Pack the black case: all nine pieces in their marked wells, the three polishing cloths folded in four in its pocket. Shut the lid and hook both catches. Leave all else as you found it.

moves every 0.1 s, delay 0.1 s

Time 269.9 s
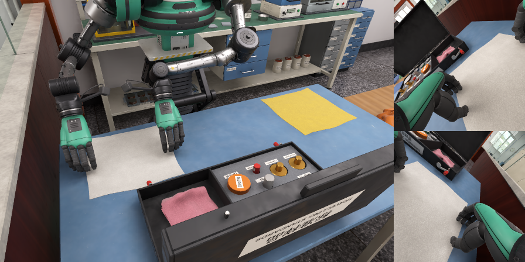C537 R423632387502600496540496408040t515520625i521575625m504574625r487575622l473577609e383590489 L476633406501600497470503595041t515481624i521425625m504425625r488425622l472423609e541577477

hold
L500500500
R500501500 L500502500
R500502500 L500503500
R500503500 L500503500
R500503500 L500503500
R500504500t500499500 L500504500
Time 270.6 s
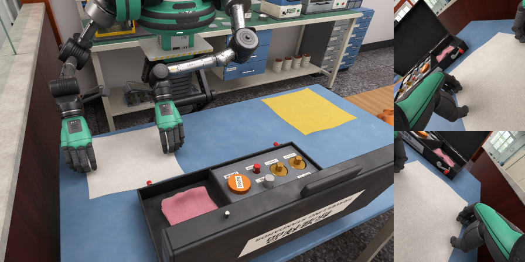C537 R423632387502600496540496408040t515519625i521575625m504574625r487575622l473577609e383590489 L476633406501600497470503595041t515481624i521425625m504425625r488425622l472423609e541577477

R500505500
R499504500
hold
Lt501501500
hold
R500504500
hold
Rt500501500i500498500m500498500r500498500l500498500 Lt501499501i500502500m500502500r500502500l501502500
Rt501504500m500499500r500494500l500495500 Lt501495500i500503500r500506500l501506500
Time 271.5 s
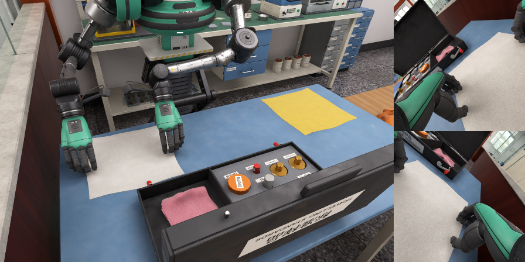C537 R423633387501600496540496408040t515520624i521575625m504574625r487575622l473577609e383590489 L476634406501600497470503595040t515480624i521426625m504425625r488425622l472423609e540577477

Rt500501500m500499500r500498500l500499500 Lt501488498i500507499m500504499r500506500
Rt501505500i500498500m500499500r500496500l500496500 Lt502483497i500509499m500505499r500506500l500505500
Rt501510498i500496499m500497499r500497500l500497500 L501503499m500505499r500504500l500504500
Rt500501500i499500500m500499500r500499500l500498500 Lt501493499r500504500l500504500
Rt501507499i500496500m500498500r500497500l500497500 L500502499t500500501i500502500m500503500r500504500l500505500
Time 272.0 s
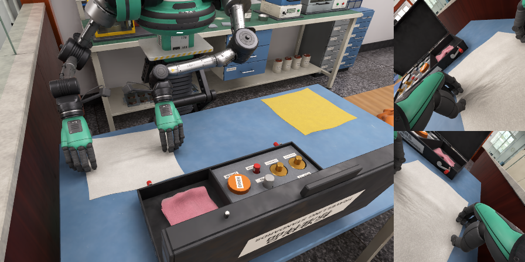C537 R423633387501600496540496408030t515526623i521570625m504571625r487569622l472571609e383591489 L476634406501600497470503595015t516464622i521436624m504432624r488433622l473431609e540578477

Rt500497501i500500501m500500501r500502500l500502500 L500503500t499504501r500504500l500504500
Rt500503500i500498500m500499500r500498500l500498500 Lt499505502i500500501r500504500l500504500
Rt500496501i500501500r500503500l500503500 Lm500501501
Rt500498501i500499500m500498500r500500499l500500499 Lt499505502i500499501
R500504500t500501500i500498500m500499500r500496500l500496500 L500504500t499506501i500498500m500500501r500499500l500499500
Rt500498501i500499500m500499500r500499500l500499500 Lt499508501i500496500m500498500r500495500l500495500
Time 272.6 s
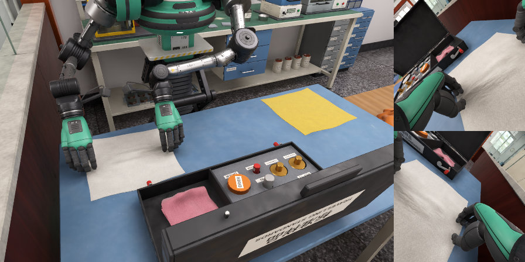C537 R423633387502600496540496408028t515526624i521569625m504570625r487570621l472572609e384591489 L476634406501600496470504595016t516465623i521436625m504434625r488439622l473436609e540578477

Rt500502500i500499500r500496500l500496500 Lt499509501i500495500m500497500r500493500l500493500
Rt500498501i500501500r500503500l500502500 Lt499509502r500494500l500494500
Rt500497501r500502500l500502500 L500503500t500510502m500497500
Rt500499501i500499500m500498500r500501500l500501500 Lt500507502r500501500l500501500
R499504500t500502500i500498500m500499500r500495500l500496500 Lt500500501i500502500m500501500r500505500l500505500
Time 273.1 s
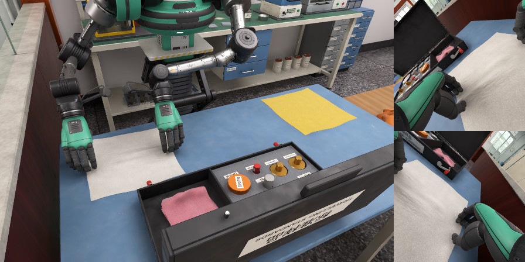C537 R423633387502600496540496408027t515527624i521569625m504570625r487569622l472570609e384591489 L476634406501600497470503595023t515470623i521432625m504431625r488431622l472429609e540578477

R499504500t500500501m500498500r500499500l500499500 Lt501494499i500505499m500503500
Rt500504500i500498500r500496500l500496500 Lt501489497i500507498m500504499
Rt501509498i500496499m500498499r500497500 Lt502486496i500508498m500505499r500502500l500502500
Rt500501500i501500500m500500501r500499500l500499500 L501503499t501489497i500506499
R500503500t501505499i500497500m500498500r500497500l501497500 Ll500502500
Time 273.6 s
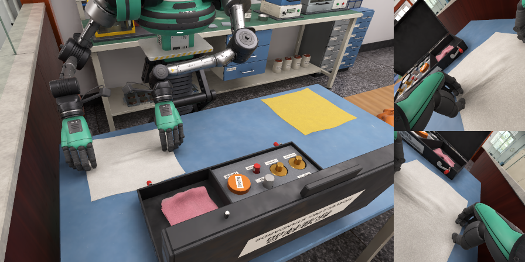C537 R423633387502600496540496408021t515530624i521566625m504567625r487564622l472566609e383591489 L476634406501600497470503595010t516461621i521438624m504435624r488436622l472434609e540578477

Rt500496501i500501500m500499500r500502500l501502500 L500503500t500499500m500502500r500502500l500503500
R500503500t500499501i500499500r500497500l500497500 Lt499503502i500500501m500501501r500503500
R500504500t500504499i500497499m500498499 Lt499505502i500499501l500502500
Rt500495501i500501500m500499500r500502500l500502500 Lt499506502i500498501r500502500l500502500
Rt500494501 L500504500t499505502r500502500
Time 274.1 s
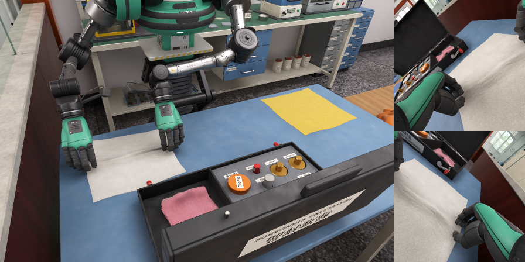C537 R423633387502600496540496408015t515534623i521563625m504565625r487562622l472564609e384591489 L476634406501600496470504595006t516460622i521441624m504438624r488440622l472438609e540578477

R500500499t500492502 L500500499500500500500
Rt500492502
Rt500492502 Lr500501500l500501500
hold
hold
Lt500503501
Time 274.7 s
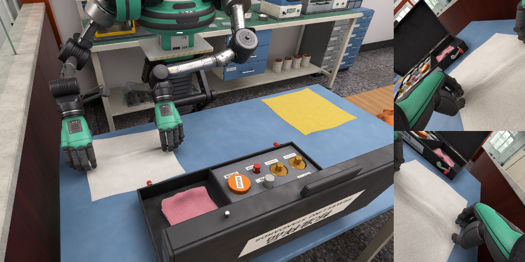C537 R423632387502600496540496408023t515527625i521565625m504565625r487566622l473568609e384591489 L476634406501600496470504595009t515462623i521439624m504438624r488442622l472440609e540578477

hold
Rt500495500i500502500m500503500r500502500l500502500 Lt500504501i500499501m500500501
R500503500
R500503499t501494500i500503501m500504501r500503500l500503500 Lt500504501
R500503498t501494500r500503500l500503500 Lr500501500l500501500
R500503498t501493500i500504500m500503500r500504500l500504500
R500503498
